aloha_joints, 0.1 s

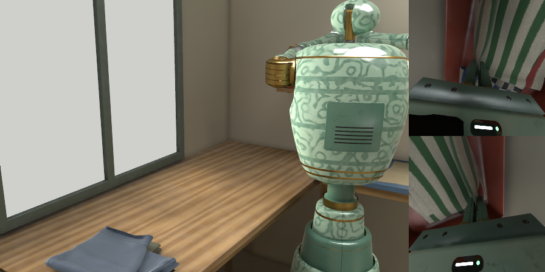R joints 114 28 -98 83 118 -105 20, 596 -174 426, 34 -14 -93, 86 -36 37, 5. L joints 102 -8 -75 40 105 -101 -35, 645 -43 427, 34 -14 -93, -86 36 -37, 8. Torso joints 355. Base. Camera -1584 260 685, 96 15 -25, 16 -99 -1
[1.786, -0.133, -1.308, 0.692, 1.837, -1.769, -0.606, 0.07, 1.996, 0.488, -1.718, 1.454, 2.059, -1.838, 0.354, 0.05, 0.355, 0.000, 0.000, 0.000]

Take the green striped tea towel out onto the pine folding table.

[1.798, -0.136, -1.300, 0.686, 1.851, -1.787, -0.601, 0.05, 2.010, 0.489, -1.718, 1.459, 2.075, -1.850, 0.361, 0.06, 0.355, 0.000, 0.000, 0.000]
